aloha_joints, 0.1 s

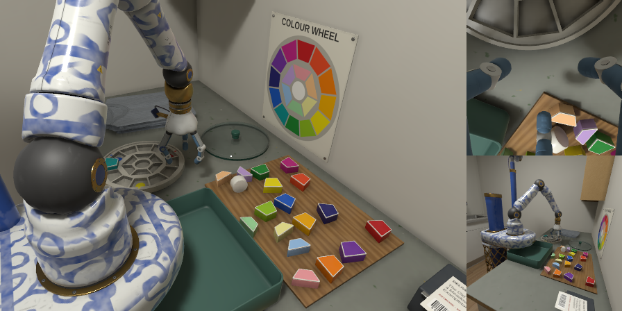R joints -55 36 -12 112 14 32 33, 366 307 91, 1 1 -100, 100 1 1, 75, tips 0 -45 147, 39 23 147, -39 23 147. Torso joints 584. Base. Camera 71 -413 614, 45 69 -56, 85 -53 3
[-0.958, 0.632, -0.212, 1.956, 0.242, 0.562, 0.572, 0.52, 0.000, -0.045, 0.147, 0.039, 0.023, 0.147, -0.039, 0.023, 0.147, 0.584, 0.000, 0.000, 0.000]

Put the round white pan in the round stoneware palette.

[-0.789, 0.631, -0.185, 1.914, 0.189, 0.603, 0.351, 0.52, 0.000, -0.044, 0.146, 0.040, 0.023, 0.147, -0.039, 0.022, 0.147, 0.584, 0.000, 0.000, 0.000]
